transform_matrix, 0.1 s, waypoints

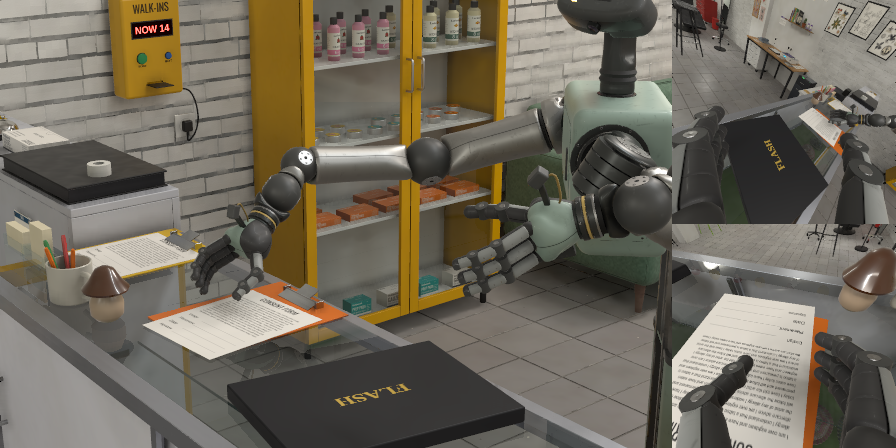R 769 128 49, 38 71 -58, 90 -43 7, 70, tips 0 -45 145, 23 43 147, 0 43 147, -23 43 147. L 296 570 302, 95 -12 -29, -2 -95 31, 126, tips 0 76 145, 23 -74 147, 0 -74 147, -23 -74 147. Camera 277 2043 798, 13 -94 -30, -99 -14 -1
right matrix: 0.199 0.901 0.385 0.769 0.554 -0.427 0.715 0.128 0.808 0.071 -0.584 0.049; gripper: 0.070; thumb: 0.000 -0.045 0.145; index: 0.023 0.043 0.147; middle: 0.000 0.043 0.147; ring: -0.023 0.043 0.147
left matrix: 0.314 -0.020 0.949 0.296 0.287 -0.951 -0.115 0.570 0.905 0.308 -0.293 0.302; gripper: 0.126; thumb: 0.000 0.076 0.145; index: 0.023 -0.074 0.147; middle: 0.000 -0.074 0.147; ring: -0.023 -0.074 0.147

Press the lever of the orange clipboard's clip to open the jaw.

right matrix: 0.197 0.900 0.389 0.770 0.554 -0.429 0.713 0.128 0.809 0.075 -0.583 0.027; gripper: 0.071; thumb: 0.000 -0.046 0.145
left matrix: 0.313 -0.021 0.950 0.296 0.285 -0.952 -0.115 0.569 0.906 0.307 -0.292 0.302
